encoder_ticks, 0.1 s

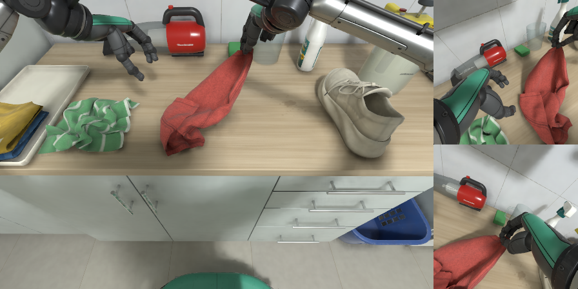R joints 86 38 -74 101 42 -71 75, 621 -72 1031, 24 21 -95, 97 -13 22, 0, tips 16 45 122, 24 54 124, 6 55 124, -10 43 56, -22 42 51. L joints 55 48 -32 103 68 -73 33, 566 166 1022, -3 -40 -92, -98 18 -4, 54, tips 15 -12 124, 24 -82 125, 7 -81 125, -10 -40 66, -22 -39 59. Torso joints 249. Base. Head 0 46. Camera 131 0 1293, 60 0 -80, 0 -100 0
3031,2485,1209,3197,2521,1240,2900,0,16,45,122,24,54,124,6,55,124,-10,43,56,-22,42,51,2679,2590,1683,3223,2816,1217,2425,54,15,-12,124,24,-82,125,7,-81,125,-10,-40,66,-22,-39,59,249,0,0,2048,2049,2570

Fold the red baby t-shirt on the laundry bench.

3045,2517,1217,3235,2519,1249,2888,1,17,58,116,22,47,121,6,48,120,-10,43,56,-21,41,52,2660,2616,1687,3236,2845,1243,2421,54,15,-12,124,24,-82,125,7,-82,125,-10,-40,66,-21,-39,59,249,0,0,2048,2049,2570
